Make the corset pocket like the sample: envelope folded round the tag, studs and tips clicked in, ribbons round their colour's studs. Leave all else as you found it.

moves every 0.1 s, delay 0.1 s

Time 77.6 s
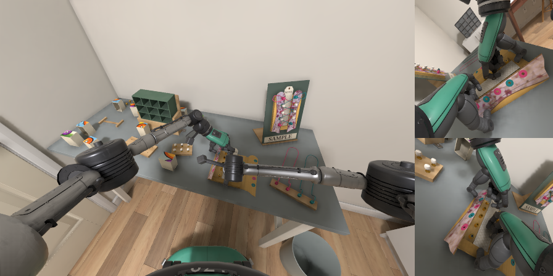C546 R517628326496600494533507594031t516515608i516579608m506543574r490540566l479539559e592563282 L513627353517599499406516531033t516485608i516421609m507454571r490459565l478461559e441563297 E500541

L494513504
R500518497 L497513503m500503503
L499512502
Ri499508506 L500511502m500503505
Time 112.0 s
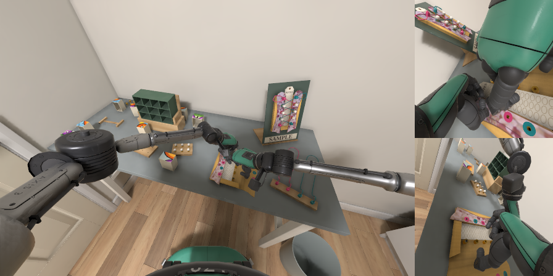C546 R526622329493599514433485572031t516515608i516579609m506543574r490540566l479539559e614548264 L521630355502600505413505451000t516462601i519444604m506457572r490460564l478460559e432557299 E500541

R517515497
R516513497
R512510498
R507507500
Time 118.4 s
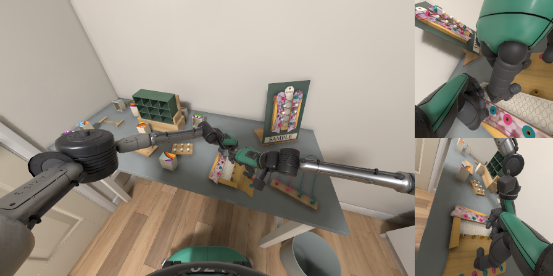C546 R526619328492599513433485573031t516515608i516579609m506543574r490540566l479539559e614548264 L521630356502600505413504451000t516462601i519443604m506457572r490460564l478460559e432557299 E500541

R505514501
R513514498
R517515496500500500500
R515513497
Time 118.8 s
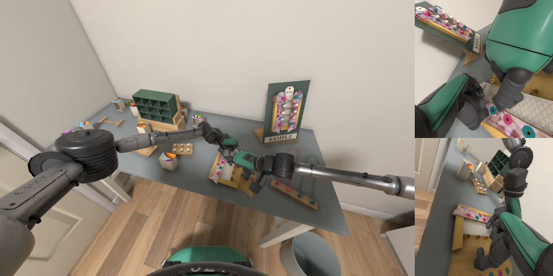C546 R528625328492599514434484573031t516515608i516579609m506543574r490540566l479539559e615549261 L521630356502600505413504451000t516462601i519443604m506457572r490460564l478460559e432557299 E500541

R511510498
R507507500e502497498
R503505501
R501503503
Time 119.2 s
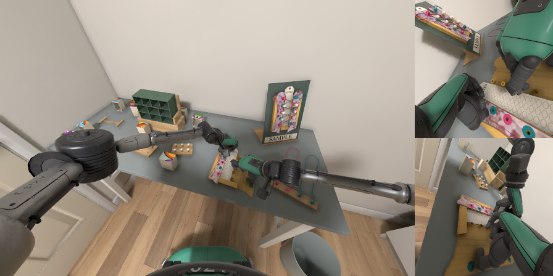C546 R532628326492599514434484573031t516515608i516579609m506543574r490540566l479539559e616548260 L521630356502600505413504451000t516462601i519443604m506457572r490460564l478460559e432557299 E500541

hold
Rt499499501
hold
R501502503
R501500503
R503498502
R509497498498502498500
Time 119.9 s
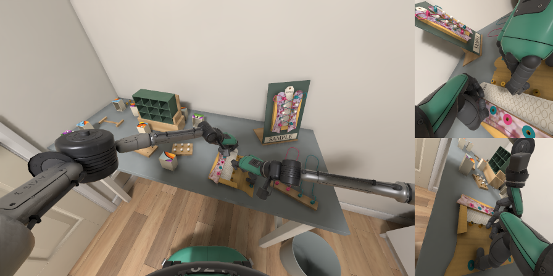C546 R532627326492599514434484573032t515514609i516579609m506543574r490540566l479539559e616547260 L521630355502600505413504451000t516462601i519443604m506457572r490460564l478460559e432557299 E500541

R517497495496504496500
R520500495496503497500
R519505496497501498500
R512509498
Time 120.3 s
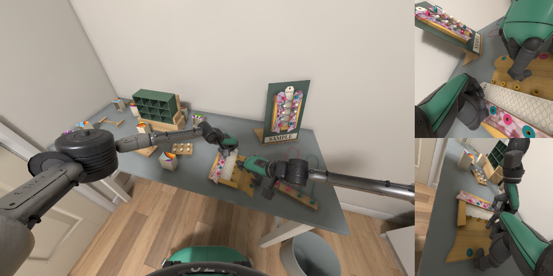C546 R539626323496599510436490576032t515514609i516579609m506543574r490540566l479539559e619544255 L521630356502600505413504451000t516462601i519443604m506457572r490460564l478460559e432557299 E500541

R504509501
R500506503
R498503504
R497503504t501500500
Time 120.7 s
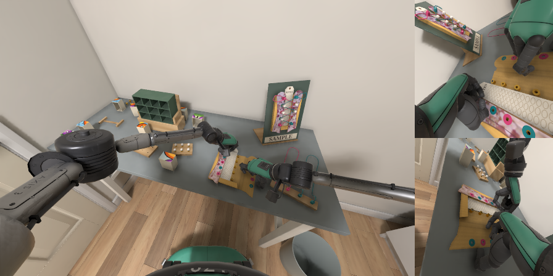C546 R541629322497600509436491576032t515514608i516579609m506543574r490540566l479539559e618545255 L521630356502600505413504451000t516462601i519443604m506457572r490460564l478460559e432557299 E500541

R497503504
R497502503
hold
hold
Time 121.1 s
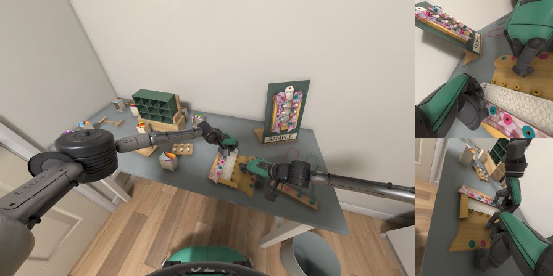C546 R540629323498600509436491576032t514514608i516579609m506543574r490540566l479539559e618545256 L521630356502600505413504451000t516462601i519443604m506457572r490460564l478460559e432557299 E500541

R498501503t502501500
hold
R498500504t503501500
hold
Rt503502499
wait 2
R498499503
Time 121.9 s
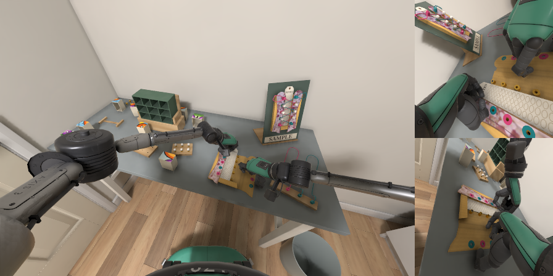C546 R540629323497600509436491576033t515514609i516579609m506543574r490540566l479539559e618545256 L521630356502600505413504451000t516462601i519443604m506457572r490460564l478460559e432557299 E500541

R498497503
R497496503
R497496503t502503499
R497496503
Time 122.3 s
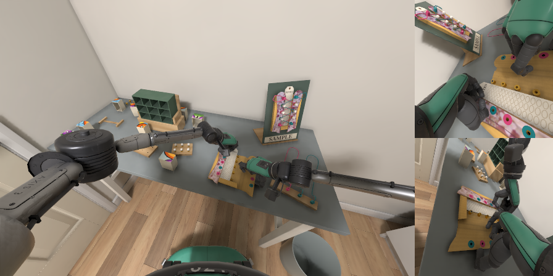C546 R540627323497600509436491576032t515514609i516579609m506543574r490540566l479539559e618544256 L521630356502600505413504451000t516462601i519443604m506457572r490460564l478460559e432557299 E500541

R497497503t502503498
R497498503
hold
hold
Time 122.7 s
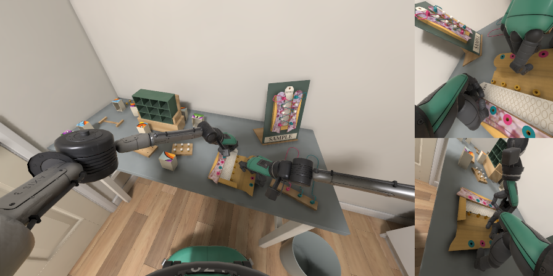C546 R540626323497600509436491576031t515515608i516579609m506543574r490540566l479539559e618544255 L521630356502600505413504451000t516462601i519443604m506457572r490460564l478460559e432557299 E500541

hold
R497498504
R497496504t503502499
R496495504
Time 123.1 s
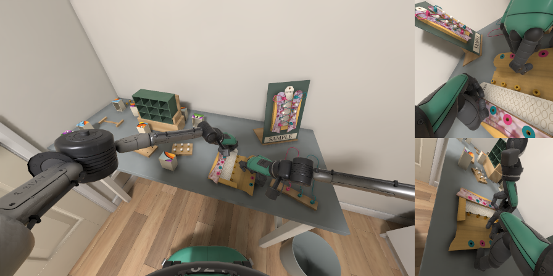C546 R540625323497600509436491576031t516515608i516579609m506543574r490540566l479539559e619543255 L521630356502600505413504451000t516462601i519443604m506457572r490460564l478460559e432557299 E500541

R496495504
R495496504t502502500
R496497505t502501500
R496498504
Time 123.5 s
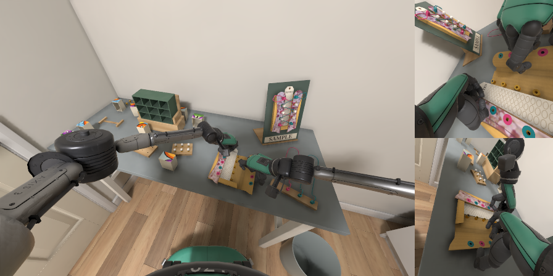C546 R539623323497600509436491576031t516515608i516579609m506543574r490540566l479539559e619543255 L521630356502600505413504451000t516462601i519443604m506457572r490460564l478460559e432557299 E500541

hold
hold
hold
R497499504
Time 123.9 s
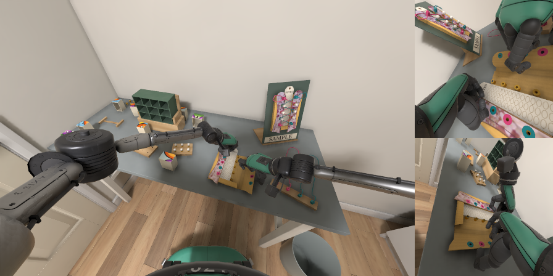C546 R539622323497600509436491576031t516515608i516579609m506543574r490540566l479539559e619543255 L521630356502600505413504451000t516462601i519443604m506457572r490460564l478460559e432557299 E500541

R496497505t502501500
R495496505
R494497505
R494497505t501501500
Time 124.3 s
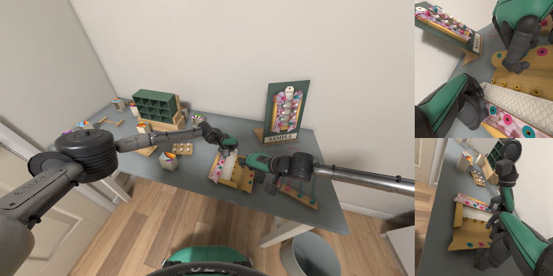C546 R538620324497600509436491576032t516514608i516579609m506543574r490540566l479539559e618543256 L521630356502600505413504451000t516462601i519443604m506457572r490460564l478460559e432557299 E500541

R494497505500500501500
hold
hold
hold
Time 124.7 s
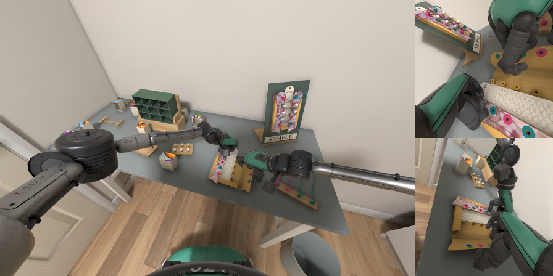C546 R537619324497599509436491576032t516515608i516579609m506543574r490540566l479539559e618543257 L521630356502600505413504451000t516462601i519443604m506457572r490460564l478460559e432557299 E500541

R496501504
R494500505500500501500t500501500
R493499505
R494499505
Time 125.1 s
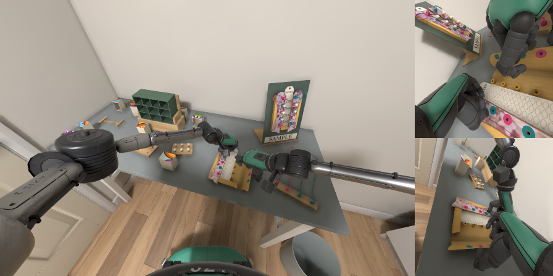C546 R535618325496599510436490576031t516515608i516579609m506543574r490540566l479539559e618543258 L521630356502600505413504451000t516462601i519443604m506457572r490460564l478460559e432557299 E500541

R494500505501500501500
R494500505
R496501504
R498502504
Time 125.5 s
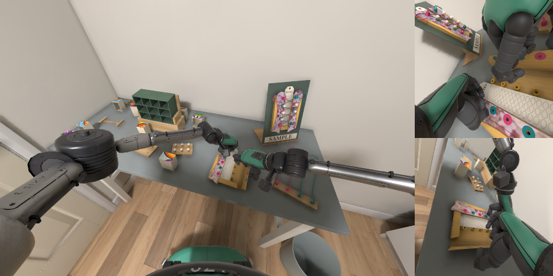C546 R533617325496599511436489576031t516515608i516579609m506543574r490540566l479539559e617544259 L521630356502600505413504451000t516462601i519443604m506457572r490460564l478460559e432557299 E500541

Rt500500501
hold
hold
R497502504t500500501
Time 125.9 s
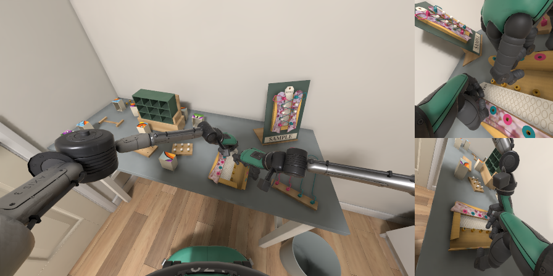C546 R533617326496599511436489576031t516515608i516579609m506543574r490540566l479539559e617544259 L521630356502600505413504451000t516462601i519443604m506457572r490460564l478460559e432557299 E500541

R494502506
R492503507501500501500
R491504507e496502508
R490506507501500501500
